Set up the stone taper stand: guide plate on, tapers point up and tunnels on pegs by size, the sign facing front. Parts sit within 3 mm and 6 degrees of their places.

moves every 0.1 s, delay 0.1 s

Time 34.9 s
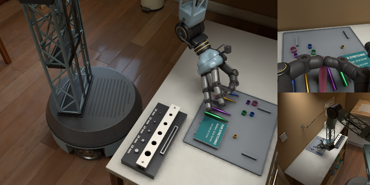C549 R583695420554552434427489432000t500487658i530595676m500509660r470604673e534544463

R473490470501502497500
R466492462501501496500
R460491456501502495500
R454490454500502495500
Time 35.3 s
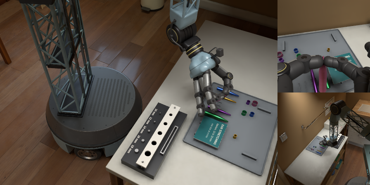C549 R572690408554551433425493434000t500487658i530595676m500509660r470605672e525540455

R451490455498503494500e465500470
R448490458496503493500e467505472
R445490462494503492500
R441491467492504492500
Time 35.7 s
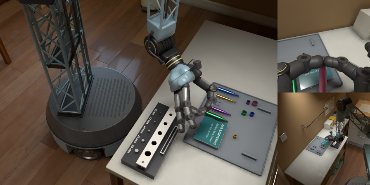C549 R552686389556544430422498437000t500487658i530595676m500509660r470605672e510540442

R439491471490505491500
R441491475489505491500
R442492479488505491500
R448493482488505492500e475529479
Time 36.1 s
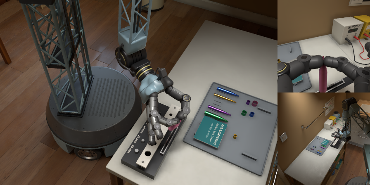C549 R528682376555529422418500442000t500487658i530595676m500509660r470605672e496546431

R455495484489504493500e480528483
R467498486490503494500e483527486
R475501487491503494500
R487506485491502494500
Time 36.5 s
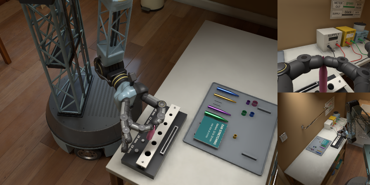C549 R509679369553511416416500446000t500487658i530595676m500509660r470605672e487557423

R497510484491501494500
R503511487492501495500
R504509492494501497500
R502504497
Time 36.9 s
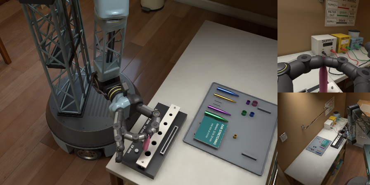C549 R506682363552497415415500448000t500487658i530595676m500509660r470605672e483570420

hold
R500499500
hold
hold
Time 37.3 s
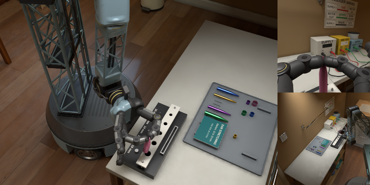C549 R506683362552494415414500448000t500487658i530595676m500509660r470605672e483573419

R501501499501500499500
R502503498501500497500
R502505498502500497500
R501505498502500497500
R501504499
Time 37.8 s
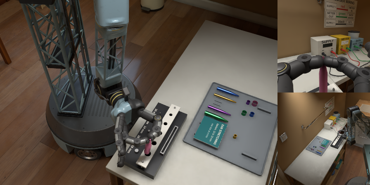C549 R507685362552494415414503448000t500487658i530595676m500509660r470605672e482574419

R500505500501499499500
R500506500
R499506500
R499505501
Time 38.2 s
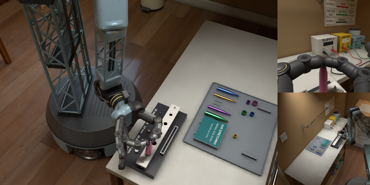C549 R507687361552494415415506448000t500487658i530595676m500509660r470605672e481576418

R499504503
R498504503
R498505503
R498505503
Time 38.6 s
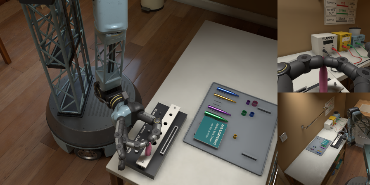C549 R507689362552494415415506448000t500487658i530595676m500509660r470605672e481578418

R498505504
R498505503
R498505502
R499505502
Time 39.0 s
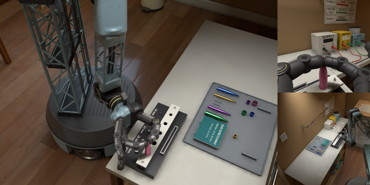C549 R506691363552494415415506448000t500487658i530595676m500509660r470605672e481580418

R499505502
R500506501
R500506500
R500500500
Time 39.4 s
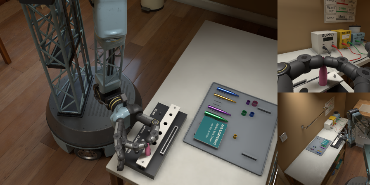C549 R506693364552494415415506448000t500487658i530595676m500509660r470605672e481583418

hold
R499500501
hold
hold
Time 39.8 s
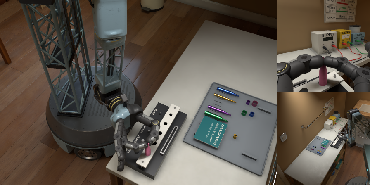C549 R506693363552494415415506448000t500487658i530595676m500509660r470605672e481582418

hold
R500499501
R500497501
R500493501
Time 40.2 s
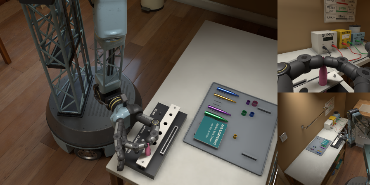C549 R506693364552494415415506448000t500487658i530595676m500509660r470605672e481582418

R500491500
R501490498
R502489497
R502489497
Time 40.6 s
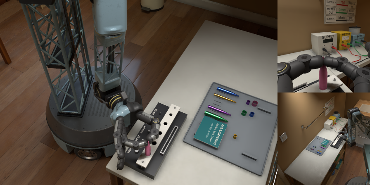C549 R506690363552494415415506448000t500487658i530595676m500509660r470605672e481579418

R502490497
R502490497
R502490497
R502491498
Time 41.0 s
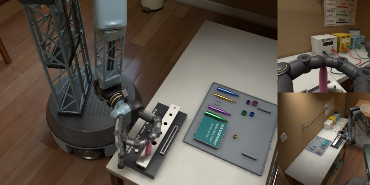C549 R507686362552494415415506448000t500488658i530595676m500509660r470605672e481575418

R501495499
hold
hold
R500500500
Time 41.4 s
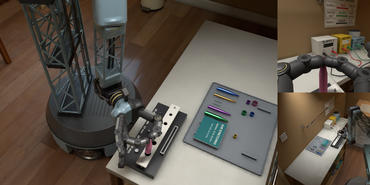C549 R507684361552494415415506448000t500488658i530595676m500509660r470605672e481573418

R499502501499500500500
R499504502
R499505502499500500500
R500505502499500500500
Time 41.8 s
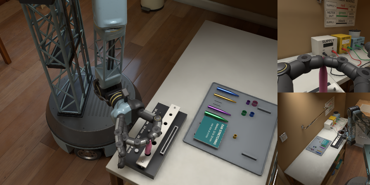C549 R507685362552494415415505448000t500488658i530595676m500509660r470605672e481574418

R500506502
R500505501
R499505501
R499505502
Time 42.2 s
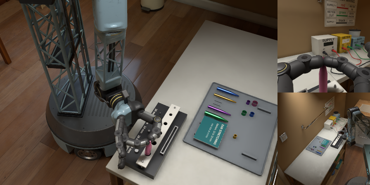C549 R507687362552493415415505447000t500488658i530595676m500509660r470605672e481577418

R500500500
hold
R500500500
hold
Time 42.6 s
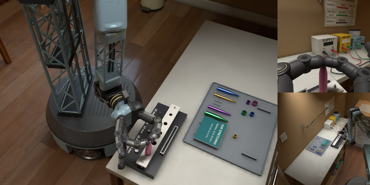C549 R507687362552493415415505447000t500488658i530595676m500509660r470605672e481577418

hold
hold
R500496500
R500492500
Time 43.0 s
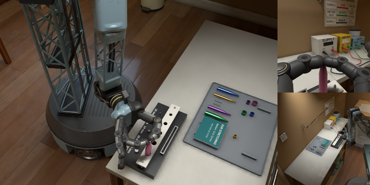C549 R507687362552493415415505447000t500488658i530595676m500509660r470605672e481577418

R500490500
R500492501
R500495501
hold
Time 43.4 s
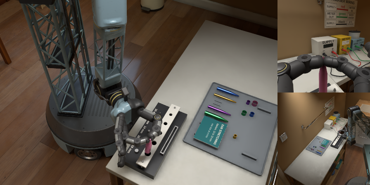C549 R507684362552493415415505448000t500488658i530595676m500509660r470605672e481574418

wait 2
R500501500
R501503499499500501500
R501505499
R501506499499499501500
